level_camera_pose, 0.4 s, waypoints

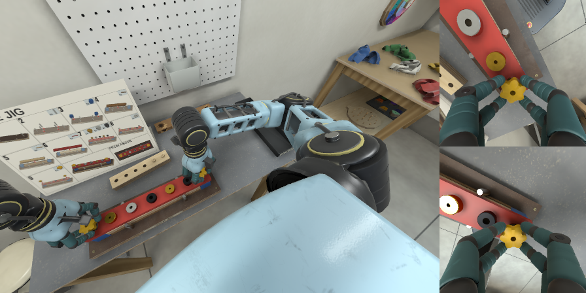R -64 473 224, 0 100 0, 58 0 82, 20, tips 19 -17 131, 19 19 131, -19 18 131, -19 -17 130. L -364 475 64, 0 100 0, -6 0 -100, 21, tips 19 18 131, 19 -19 131, -19 -18 131, -19 18 130. Base. Camera 577, 0 82 57, 100 0 0
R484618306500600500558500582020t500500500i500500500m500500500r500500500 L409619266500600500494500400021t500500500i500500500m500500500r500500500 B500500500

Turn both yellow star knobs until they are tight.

R484618306500600500572500569005t500509497i500486495m500486494r500513495 L409618266500600500474500403006t499493498i501511497m501510497r501491497
